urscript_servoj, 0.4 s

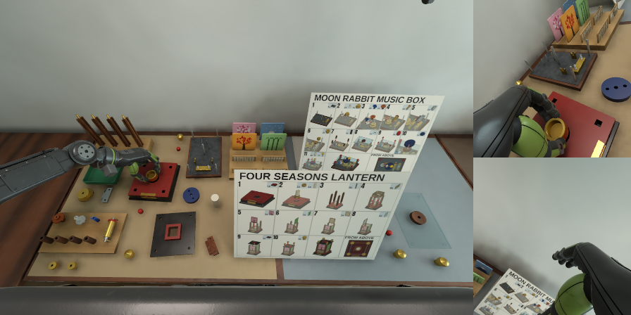R joints 116 48 -74 82 82 -97 32, 530 -289 572, -1 0 -100, 100 0 -1, 96, tips 15 -12 123, 21 106 124, 4 106 125, -13 107 122, -28 104 102. L joints 49 65 -78 86 109 -33 -34, 456 301 63, -13 -19 -97, -80 60 -1, 30, tips 15 -23 124, 23 -67 125, 6 -68 125, -10 -43 56, -22 -41 51. Torso joints 475. Base. Head 0 55. Camera 95 1 682, 57 0 -82, 0 -100 0
servoj([2.0307, 0.8457, -1.2869, 1.4386, 1.4310, -1.6992, 0.5650]) # right
rq_move(0) # right
set_thumb([0.015, -0.012, 0.123]) # right
set_index([0.021, 0.106, 0.124]) # right
set_middle([0.004, 0.106, 0.125]) # right
set_ring([-0.013, 0.107, 0.122]) # right
set_little([-0.028, 0.104, 0.102]) # right
servoj([0.8517, 1.1288, -1.3610, 1.5035, 1.9013, -0.5805, -0.5919]) # left
rq_move(176) # left
set_thumb([0.015, -0.023, 0.124]) # left
set_index([0.023, -0.067, 0.125]) # left
set_middle([0.006, -0.068, 0.125]) # left
set_ring([-0.010, -0.043, 0.056]) # left
set_little([-0.022, -0.041, 0.051]) # left
set_torso([0.475])
set_base([0.000, 0.000, 0.0000])
set_head([0.0011, 0.9605])

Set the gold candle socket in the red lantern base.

servoj([0.8404, 1.1166, -1.3565, 1.4849, 1.9083, -0.5769, -0.6098]) # left
rq_move(215) # left
set_thumb([0.016, -0.037, 0.121]) # left
set_index([0.023, -0.061, 0.124]) # left
set_middle([0.006, -0.062, 0.122]) # left
set_little([-0.021, -0.041, 0.051]) # left
set_base([0.000, 0.000, 0.0001])
set_head([-0.0017, 0.9581])
